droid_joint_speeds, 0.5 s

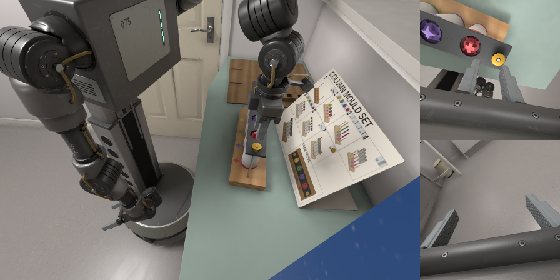R joints -2 6 -21 34 -69 -107 81, 16 -327 587, -71 -60 -37, -47 79 -39, 110. L joints 120 -12 -119 81 -58 34 27, 509 -59 1101, 0 0 -100, 36 -93 0, 33. Torso joints 802. Base. Camera 541 -473 1487, -26 62 -74, 91 42 2

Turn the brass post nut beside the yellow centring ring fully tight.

[0.01, 0.01, -0.04, -0.02, 0.03, 0.04, -0.02, 0.00, 0.15, 0.64, 0.22, 0.73, -0.22, -0.14, 1.05, 0.67, 0.003, 0.000, 0.000, 0.000]
